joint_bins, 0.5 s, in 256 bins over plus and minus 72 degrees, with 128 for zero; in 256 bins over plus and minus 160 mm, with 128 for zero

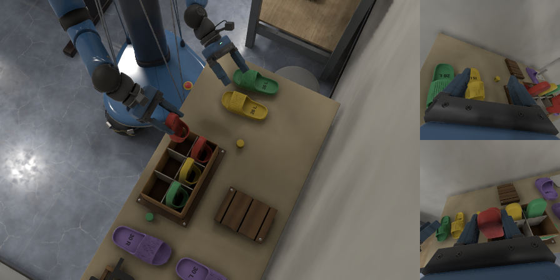R joints -17 9 109 -147 69 -31, 569 48 253, 51 68 -53, 78 -63 -5, 48. L joints -14 -34 121 117 43 94, 410 271 157, 84 41 -34, 52 -77 36, 84. Torso joints 745. Base. Camera 1005 59 1367, -31 7 -95, 21 98 0

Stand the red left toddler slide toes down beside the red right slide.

128 128 128 128 128 128 124 114 132 128 140 175 117 227 128 128 128 128
